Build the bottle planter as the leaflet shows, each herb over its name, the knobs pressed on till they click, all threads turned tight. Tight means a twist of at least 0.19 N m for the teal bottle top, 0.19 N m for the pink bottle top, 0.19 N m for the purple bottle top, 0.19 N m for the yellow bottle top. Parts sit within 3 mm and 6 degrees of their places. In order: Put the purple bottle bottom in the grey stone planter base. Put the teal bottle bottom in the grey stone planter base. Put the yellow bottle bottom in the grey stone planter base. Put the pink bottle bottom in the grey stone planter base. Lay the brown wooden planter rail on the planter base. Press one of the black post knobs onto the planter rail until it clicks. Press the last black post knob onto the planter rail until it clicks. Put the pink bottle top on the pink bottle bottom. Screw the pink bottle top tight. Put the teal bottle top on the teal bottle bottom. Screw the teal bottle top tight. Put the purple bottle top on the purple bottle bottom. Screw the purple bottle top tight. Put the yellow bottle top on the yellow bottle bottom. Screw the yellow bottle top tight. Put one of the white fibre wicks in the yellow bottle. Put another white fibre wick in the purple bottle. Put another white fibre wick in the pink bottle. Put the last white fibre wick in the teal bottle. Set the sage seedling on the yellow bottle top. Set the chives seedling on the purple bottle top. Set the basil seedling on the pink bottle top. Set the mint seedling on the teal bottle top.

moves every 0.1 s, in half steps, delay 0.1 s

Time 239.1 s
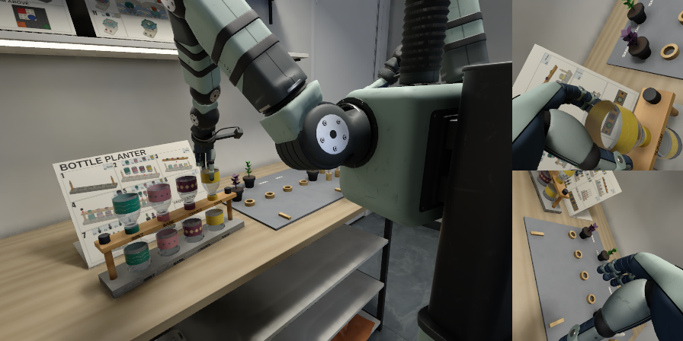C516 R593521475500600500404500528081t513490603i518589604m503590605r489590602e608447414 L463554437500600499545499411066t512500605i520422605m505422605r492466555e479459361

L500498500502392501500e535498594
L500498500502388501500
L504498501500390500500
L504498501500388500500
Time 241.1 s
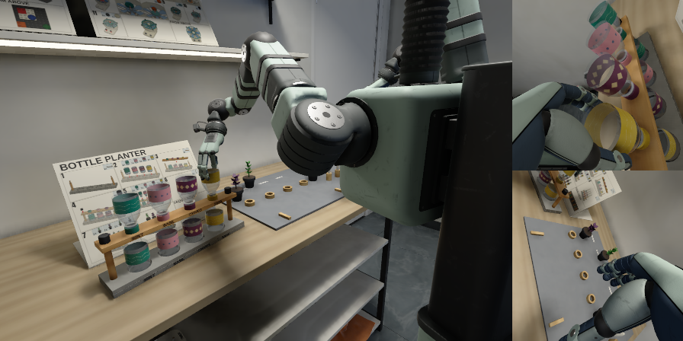C516 R594521475500600500404500528081t513490603i518589604m503590605r489590602e608447414 L463554437500600500521500598059t513497605i520425605m505425605r492466555e505477415

Lt500496500i500505500m500505500
Lt500496500i500505500m500505500
Lt500496500i500505500m500505500
L501498498500506500500t500498500i500501500m500501500
L502498497500542500500t500492500i500503500m500504499r500500499
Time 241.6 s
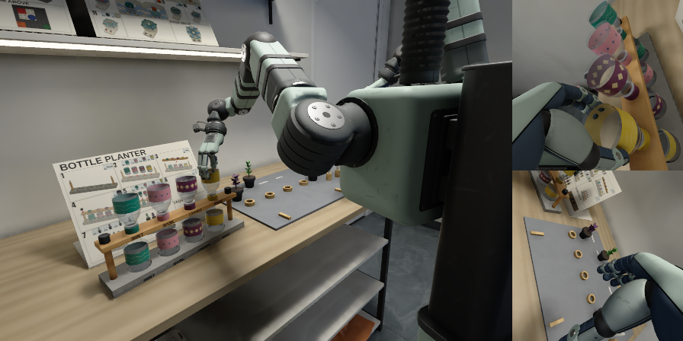C516 R593521475500600500404500528081t513490603i518589604m503590605r489590602e608447414 L463554437500600500521500598051t513494605i520431605m505430606r492466555e505476415

L502500497499584502500t500485499i499506500m500506499r500500497
L502498497500602500500t500484498i499508499m500507498e518438449
L499498497500604500500t500483498i499509499m500509498
L499500497500606500500r500500498
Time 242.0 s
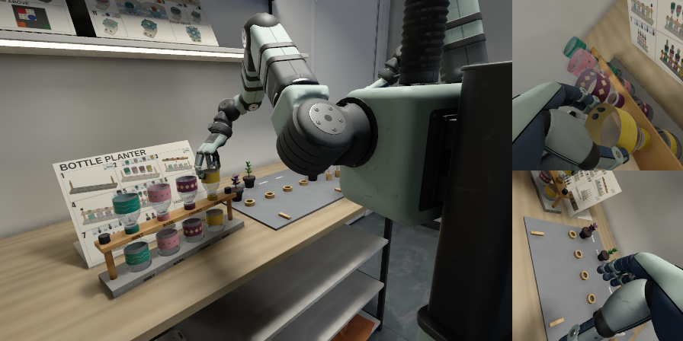C516 R594521475500600500404500528081t513490603i518589604m503590605r489590602e608447414 L463554437500600499566501575049t513492605i520431605m505431605r492466553e507467408

L498498499500606500500r500500498
L498498499500606500500r500500498
L499500497502604501500
L499498497500604500500t499483498r500500498
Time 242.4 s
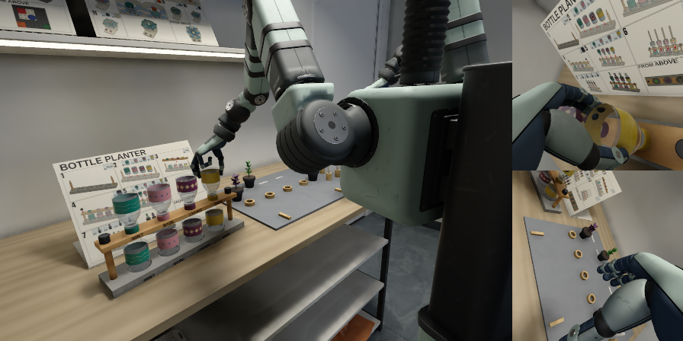C516 R594521475500600500404500528081t513490603i518589604m503590605r489590602e608447414 L463554437500600499600500505049t513493604i520431605m505431605r492466551e507457394

L498498496500604500500
L497500498500602500500
L497500498500602500500r500499498
L498500496500604500500e401536401
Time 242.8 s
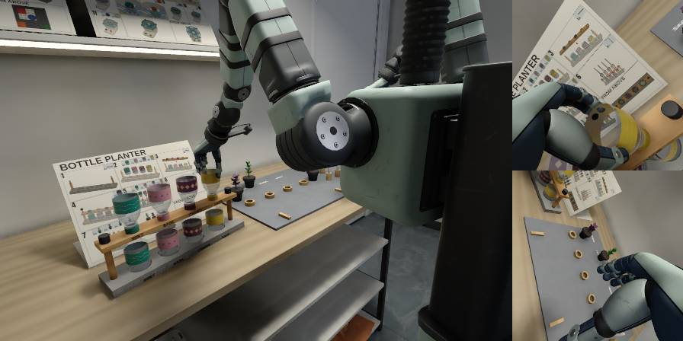C516 R594521475500600500404500528081t513490603i518589604m503590605r489590602e608447414 L464554437499600499575500433049t513493604i520431605m505431605r492466549e494453376

L498500496500604500500
L495500497500606500500
L497500498498604499500i500508499r499499500
L498500496498584499500
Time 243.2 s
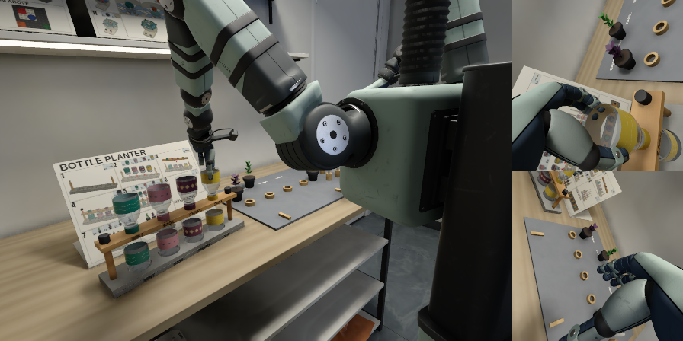C516 R593521474500600500404500528081t513490603i518589604m503590605r489590602e608447414 L464554437499600500506500400049t514492604i520431605m505431605r492465547e476461359

L498500496500564500500t496484498
L498500496500552500500t493484498
L504498498500494500500
Lt490484498i500510500
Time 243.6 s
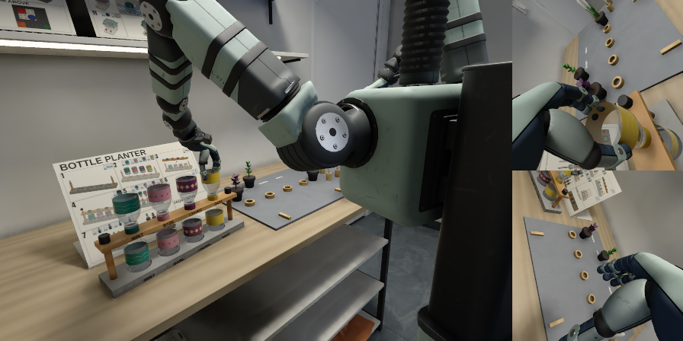C516 R593521475500600500404500528081t513490603i518589604m503590605r489590602e608447414 L464555437499600500456500410049t518492604i520430605m505431605r491464547e471466361

hold
hold
Lt497484498i500509499
hold
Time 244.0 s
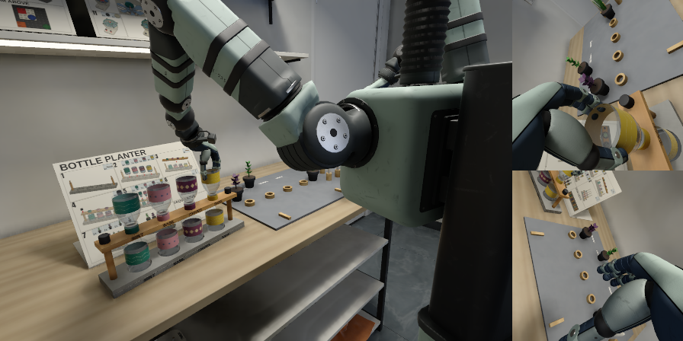C516 R593521475500600500404500528081t513490603i518589604m503590605r489590602e608447414 L464555437499600500467500406049t512492604i520431606m505431605r491464547e472465360

L499498497500510500500
L499498497500518500500
L501498498500514500500
hold
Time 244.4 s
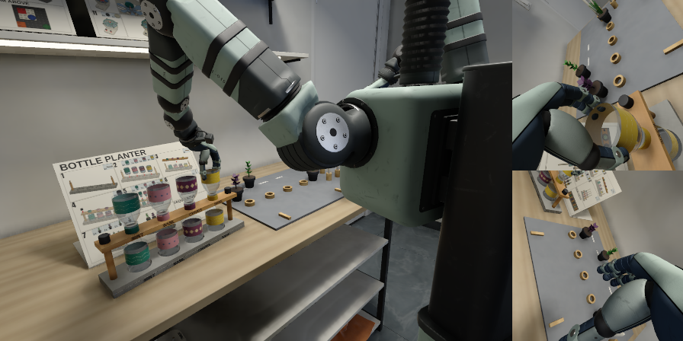C516 R593521475500600500404500528081t513490603i518589604m503590605r489590602e608447414 L464554437500600500461500408049t514493604i520431605m505431605r491464547e472465360

hold
Lt493483498i499509499m501508499
hold
L504498498
hold
L503496499
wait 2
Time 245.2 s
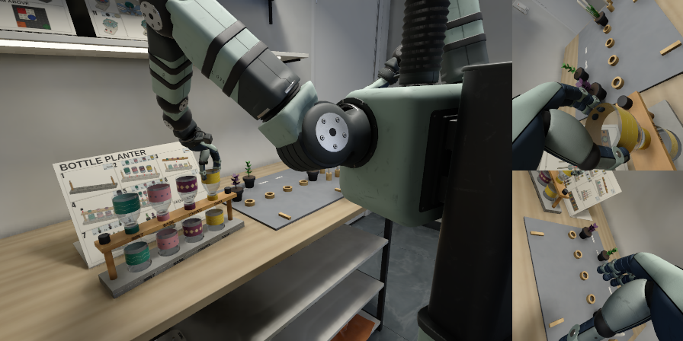C516 R593521475500600500404500528081t513490603i518589604m503590605r489590602e608447414 L464554437500600500460500408049t514493604i520431605m505431605r491464547e472465360

L504498498500504500500t494486499i500507500m501506499
Lt498495500i500503500m500502500
Lt500501500i500499500m500499500
L503498499
Li500499500m500499500
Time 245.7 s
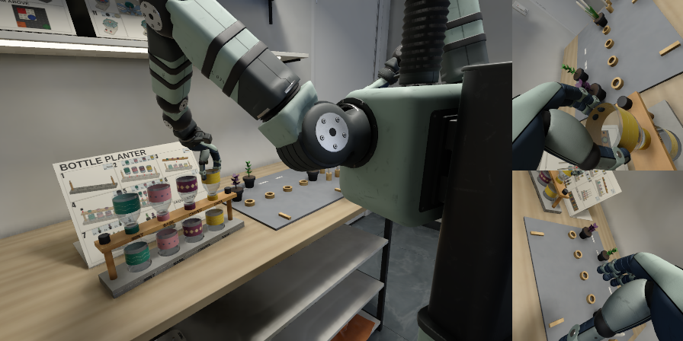C516 R593521475500600500404500528081t513490603i518589604m503590605r489590602e608447414 L464554437500600500459500409051t515494605i520430605m505431606r491464547e472466360

Lt499500500i500499500m500499500
Lt500502500i500497500m500497500
Lt499506500i500494500m500492500r500501502
Lt499506500i500493500r500501504
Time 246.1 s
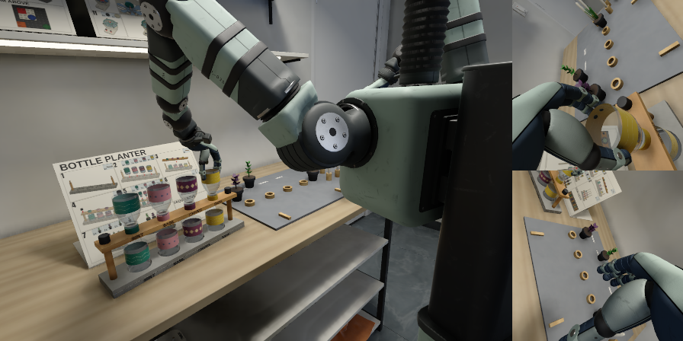C516 R593521475500600500404500528081t513490603i518589604m503590605r489590602e608447414 L464554437500600500458500409054t514496605i520428605m505429606r491464547e472466361

Lt499503500r500501505
L501494498t499500500i500498500r501501505
L501472498r501501504
L504454498
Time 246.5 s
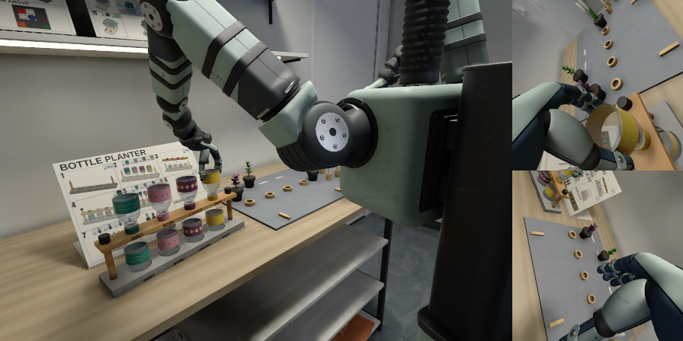C516 R593521475500600500404500528081t513490603i518589604m503590605r489590602e608447414 L464554437500600500458500409066t513501605i520422605m505422606r491466553e472466361

L504464498
hold
hold
Lr500500501
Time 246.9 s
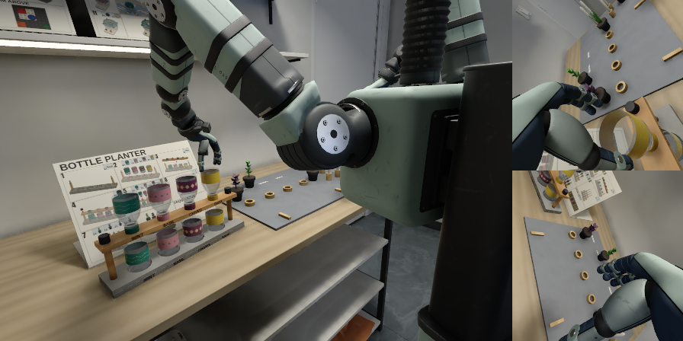C516 R594521474500600500404500528081t513490603i518589604m503590605r489590602e608447414 L464548437500600500458500409066t513500605i520422606m505422606r492467555e474463358

hold
hold
L515488510t500497500i500503500m501503500
L528480526500498500500t500493500i500506500m501506500
